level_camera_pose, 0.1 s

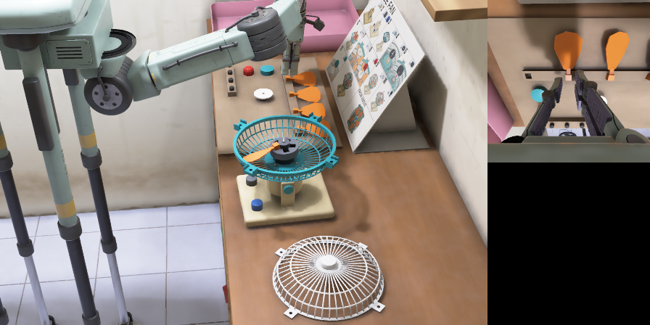R 96 1017 1834, -8 100 0, 6 0 -100, 22. Base. Camera 1084, -2 59 81, 100 3 0
R524754708492600500506500400022 B500500500

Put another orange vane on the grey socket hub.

R524757708493600499506500400022
